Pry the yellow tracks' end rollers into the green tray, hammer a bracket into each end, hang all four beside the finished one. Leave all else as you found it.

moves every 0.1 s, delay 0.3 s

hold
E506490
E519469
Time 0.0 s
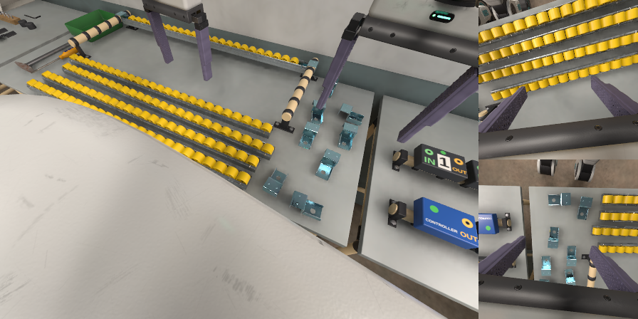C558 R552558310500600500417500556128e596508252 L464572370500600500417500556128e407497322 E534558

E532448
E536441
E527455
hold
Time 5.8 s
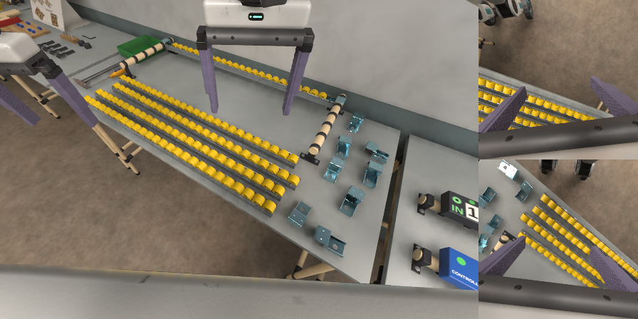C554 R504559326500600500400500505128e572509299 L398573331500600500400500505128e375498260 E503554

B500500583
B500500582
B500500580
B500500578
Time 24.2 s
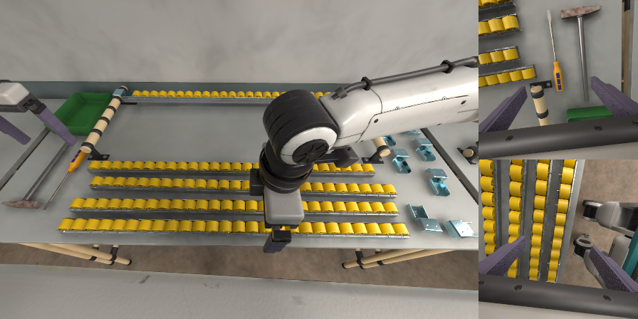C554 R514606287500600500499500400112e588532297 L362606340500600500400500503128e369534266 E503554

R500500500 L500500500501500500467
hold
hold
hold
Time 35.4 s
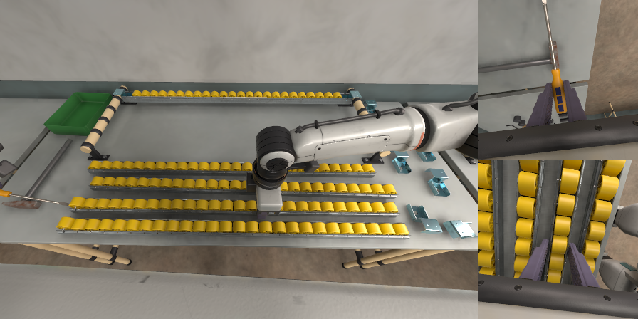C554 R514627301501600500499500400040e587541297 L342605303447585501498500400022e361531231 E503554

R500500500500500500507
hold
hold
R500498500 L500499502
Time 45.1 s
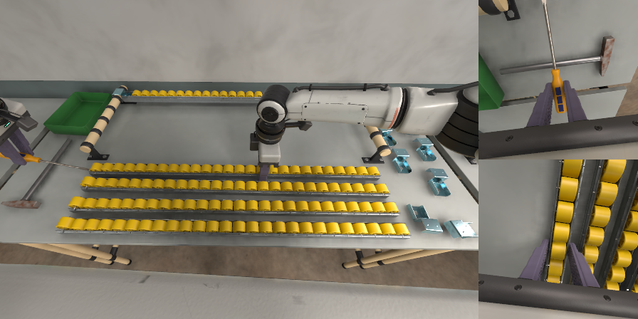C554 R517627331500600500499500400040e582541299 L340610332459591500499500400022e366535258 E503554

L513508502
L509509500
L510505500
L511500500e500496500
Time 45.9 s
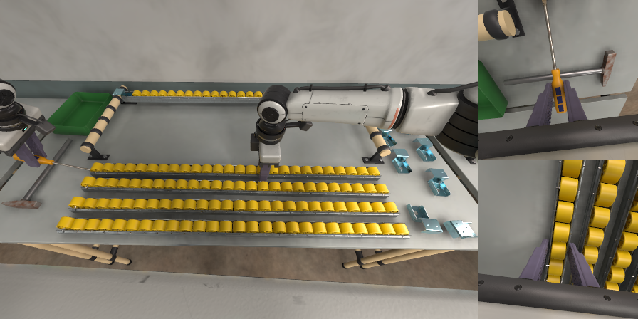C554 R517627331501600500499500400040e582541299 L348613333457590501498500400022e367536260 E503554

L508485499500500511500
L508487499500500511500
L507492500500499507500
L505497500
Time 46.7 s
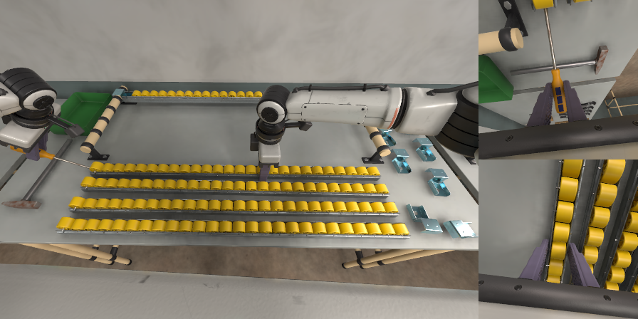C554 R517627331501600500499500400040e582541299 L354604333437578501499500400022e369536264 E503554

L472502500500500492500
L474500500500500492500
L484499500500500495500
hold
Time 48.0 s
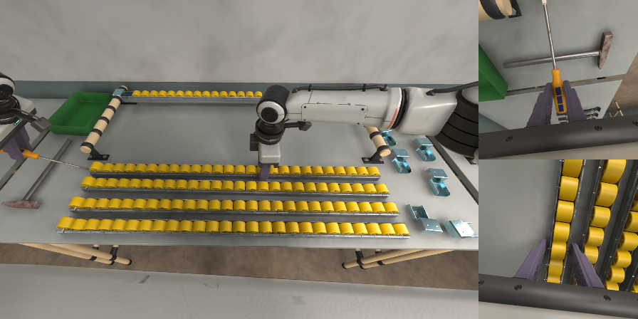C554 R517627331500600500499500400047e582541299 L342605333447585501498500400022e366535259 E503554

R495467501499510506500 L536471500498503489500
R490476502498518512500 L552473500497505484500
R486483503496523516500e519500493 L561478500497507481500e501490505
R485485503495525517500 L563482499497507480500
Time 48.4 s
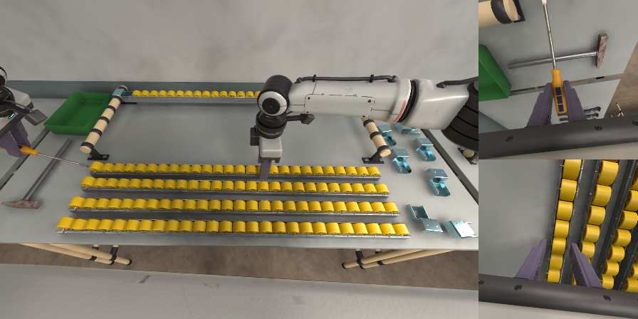C554 R517618331499600500497500400047e585537298 L348598333452588501496499400022e366533259 E503554

R485484502494526517500 L565488499498507480500
R485485501492525517500 L567493499498507480500
R486485501491524518500 L569495498499507479500
R488484501490524518500 L569495498499507479500
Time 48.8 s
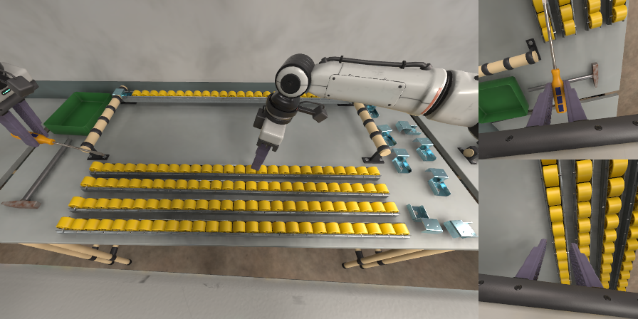C554 R511610332476597499463490408047e593538295 L374588333478598501486498401022e367530261 E503554

R489483500488523517500 L568495497500507479500
R490483499486522517500e516508488 L568494497501508478500e502501505
R491483498484521517500 L568493496501508478500e502501504
R492483498483520518500 L569493496502507478500e502503505
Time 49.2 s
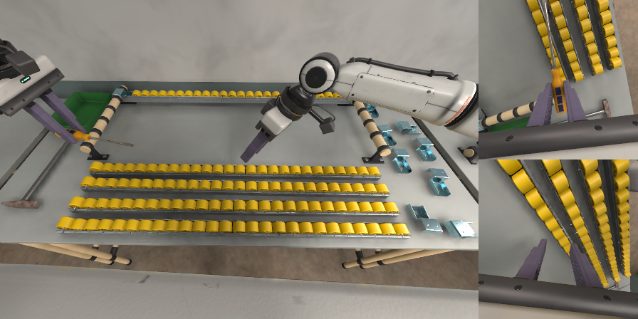C554 R505603332451587499438465430047e601542290 L403586332508600501475503403022e368531264 E503554

R494483497482519518500 L569493495503507477500
R496482497481518517500 L568491495503507477500
R498482496480516517500 L568490494504507476500
R499482495479515518500 L568489493505507475500
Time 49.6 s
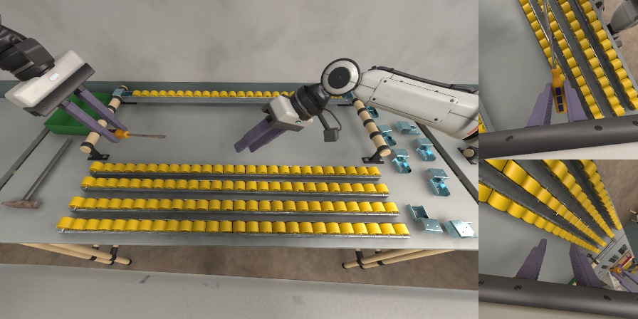C554 R501595332430571499434434463047e608547284 L432583330539592501467515407022e369532266 E503554

R501482495478513518500 L566489493506507473500
R503481495477512517500 L564488492506506472500e503515503
R506481495476511517500 L560487491507505472500
R508481493476509518500 L556486490508505472500
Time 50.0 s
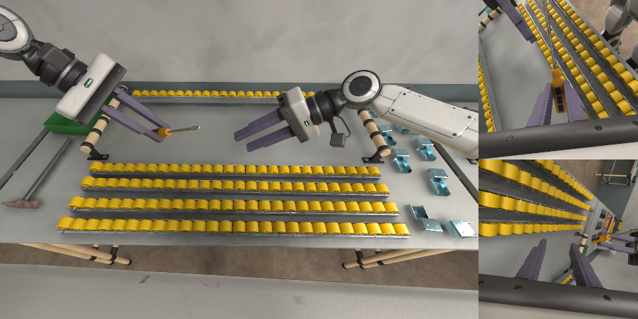C554 R500587330413550499450413502047e613553277 L462578328568573500465533412022e371537268 E503554

R510481492476507518500 L550485490509504472500
R512481492475505518500e506517481 L543485490509503472500
R514481492474504518500e502524479 L537485489509502472500
R513482493476503516500e498528479 L530486489509501474500e518553492
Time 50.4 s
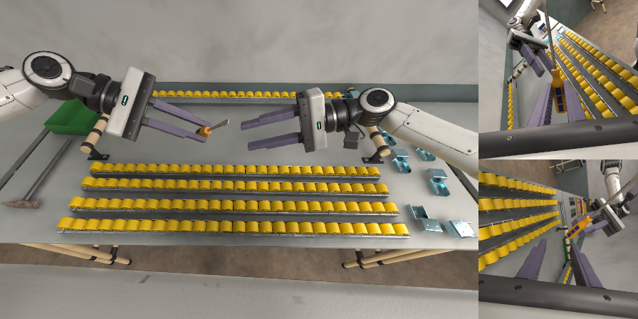C554 R503579327403526500476412540047e617559269 L487573323592540499475555420022e373547270 E503554

R495489495485501510500e490527490 L516492494506500484500e514539491
R476496498e482524503 L504498498502500494500
R470500500e481519508
R475501500 L500500500
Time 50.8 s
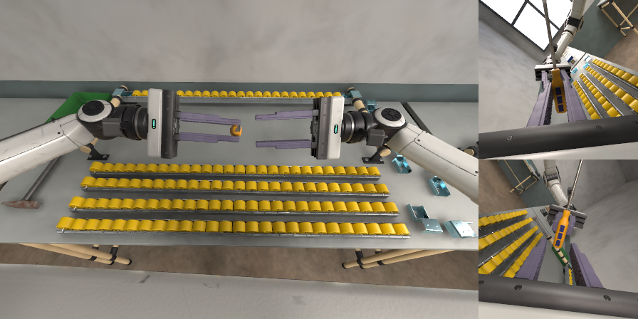C554 R508571324400502501499429570047e616570261 L501567319600502499497570429022e379566268 E503554

R486500500
hold
hold
hold
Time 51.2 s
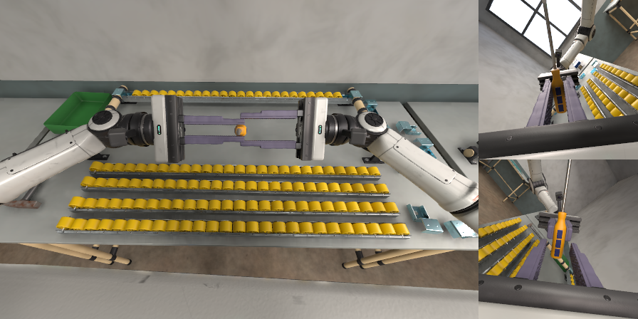C554 R497571324400500500500430571047e610575264 L502566319600500499499571429022e380566268 E503554

R500500500500500500460
R500500500500500500460
R500500500500500500460
R500500500500500500460
R500499500500500500477
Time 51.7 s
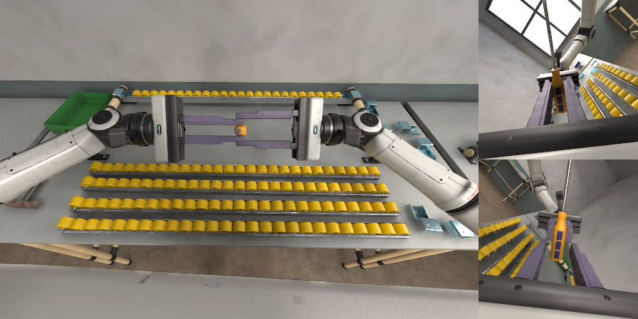C554 R497571324400500500500430571044e610575264 L502566319600500499499571429022e380566268 E503554

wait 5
L500501500500500500525
hold
hold
hold
R500500500
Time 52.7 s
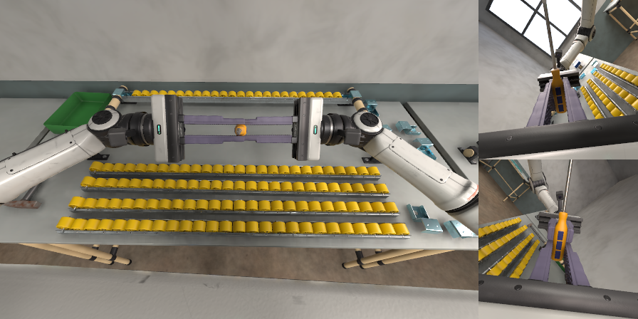C554 R497571324400501500499430571022e610575264 L502566319600500499499571429022e380566268 E503554

hold
R507502500500500499500 L491500500
R520503500499500497500 L476500500501500501500e492501485
R536506500496501491500 L473505501507501505500e493503484
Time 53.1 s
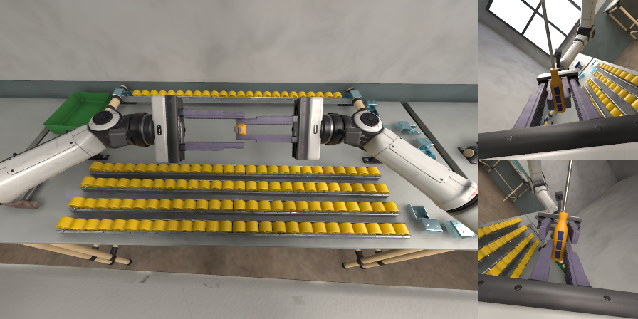C554 R497571324400501500500430571022e610575264 L502566319600500499499571429047e380566268 E503554

R550511500493501483500 L484512503515502510500e497499495
R560515501491501478500 L496517504521503513500
R563516502491502477500 L502520505524504515500
R563516502491503476500 L504521505525505516500
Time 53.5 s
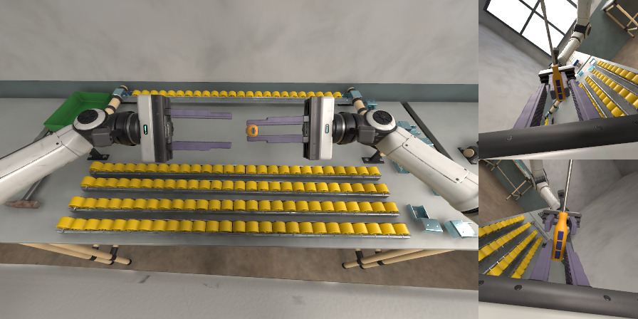C554 R508573324401511501494433574022e619566260 L493568319600505498495576435047e377566263 E503554

R563515502491503476500 L504521504525507517500
R564515502491504477500 L504520504525509517500
R565515502492505477500 L504520505524510517500
R565515502492506476500 L503520504523511517500
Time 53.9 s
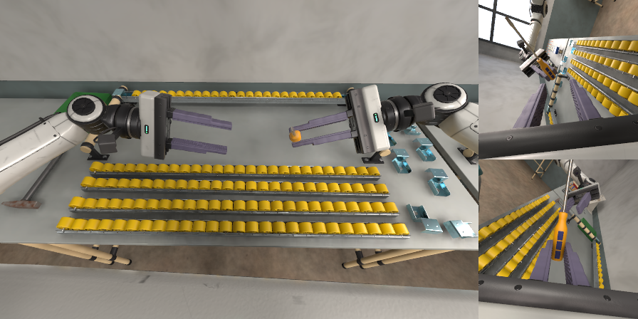C554 R535580325410544501476449583022e628552256 L494577321596529498472590466047e379563269 E503554

R565515502493507476500 L502520504522513517500
R566514502494507476500 L502520505522514517500
R567513502494507476500e502487500 L502520505521516517500
R566513502495508476500e502487500 L502520504519517517500
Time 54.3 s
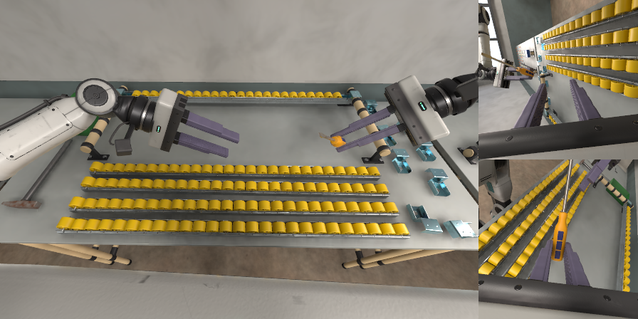C554 R564586326431572500469470590022e630544253 L495586323585553498447585505047e383561276 E503554

R566512502496508476500 L502519505518518516500e518490522
R567512502496508476500 L501519504517519516500
R568511502497509476500 L501519504516521517500
R567511502498509476500 L501519504514522517500
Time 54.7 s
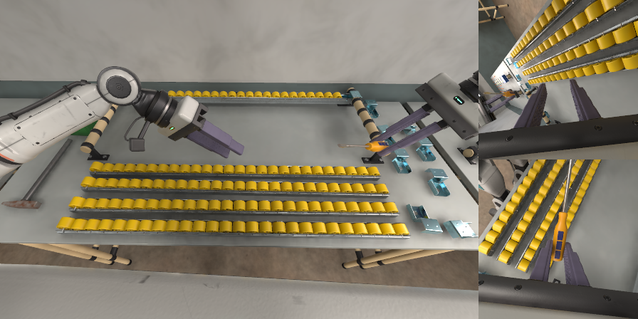C554 R593592326460592500472488595022e631539253 L496594325568573498435562543047e390558286 E503554

R568510503499509475500 L501518505513522517500
R567510503500509475500 L500518505512523517500
R567509503502509476500 L501517504510523517500
R565509502502508477500 L501517504508524517500
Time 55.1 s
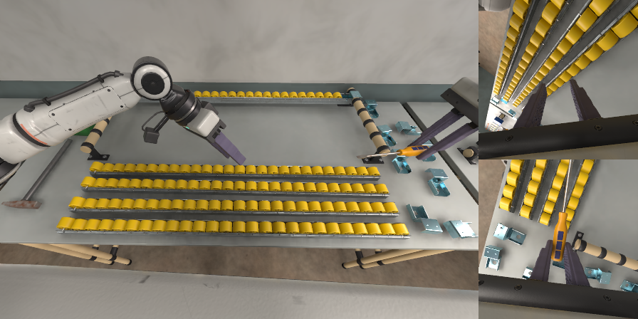C554 R622596327494600499484500599022e631538253 L497603327547588498442533575047e401555295 E503554

R562509502502508477500 L500517504507525517500
R544513503502506482500 L500517505505525516500
R516520502e499504502 L500517505504524516500
R499520501e500501499 L501518503503519513500
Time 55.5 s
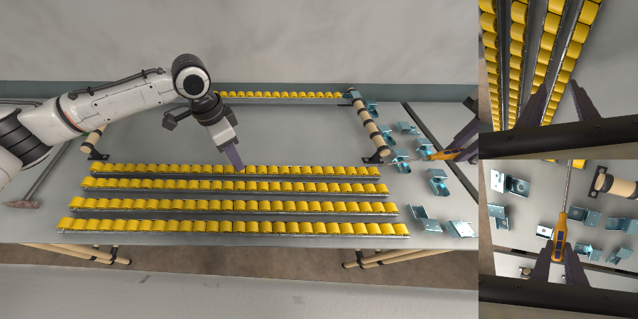C554 R651600328529596499498501600022e631539253 L497610329523597498469509594047e414551302 E503554

R496510501e500501500 L501521502502511507500
R498502501 L499524501501505503500
R498500501500500500500 L499525500
L500520499
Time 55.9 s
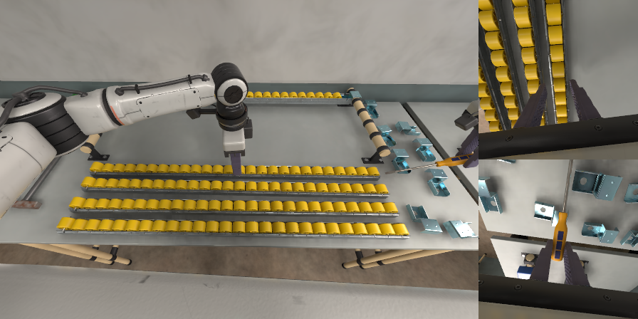C554 R658607328540592499502500600022e631540254 L497618331501600499499501600047e426550305 E503554

hold
hold
hold
R500500500
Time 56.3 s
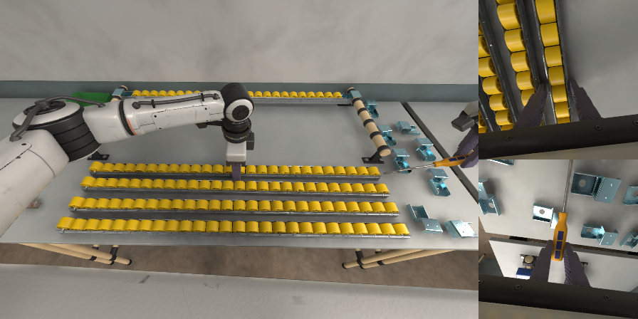C554 R658607328540592499502500600022e631540254 L497627331500600500501500600047e427554304 E503554

R499500500 L500500501500500500460
R495502500 L500500500500500500460
R491504501 L500500500500500500460
R488504501 L500500499500500500460
R488505501
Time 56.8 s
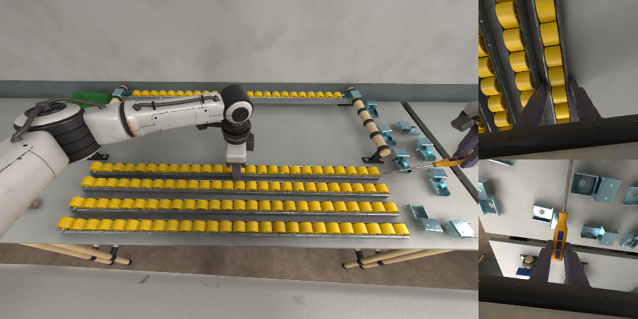C554 R658607328540592499502500600022e631540254 L497627331500600500501500600047e427554304 E503554

R491507501
R493508500
R492505500
R490500500500500499500
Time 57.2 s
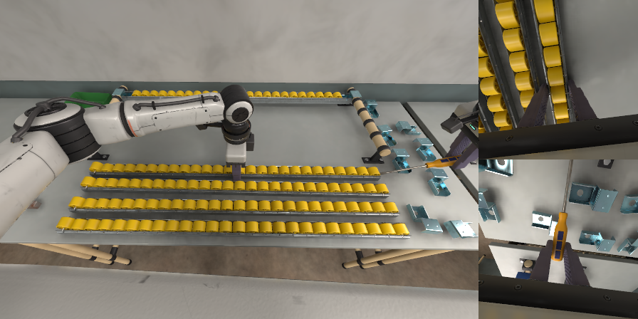C554 R653609329540592500502500600022e630541255 L497627331500600500501500600040e427554304 E503554

R490493500500500494500
R488487501500499490500
R486484502500499489500
R490483500500500488500
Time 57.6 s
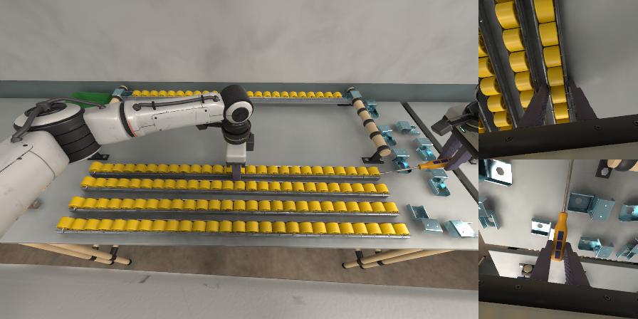C554 R650610329541591499502500600022e630542255 L497627331500600500501500600040e427554304 E503554

R490484500500500489500 L501500500
R490485500499500489500
R492490500
R495497500500501498500
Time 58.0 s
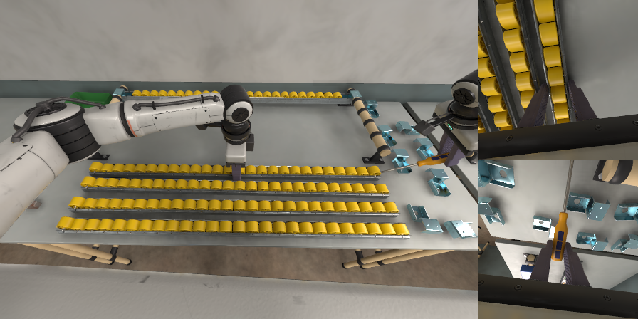C554 R645603329556583500501499600022e629542258 L497627331500600500501500600040e427554304 E503554

hold
R501501500
R511502500500499503500
R523504499500500506500
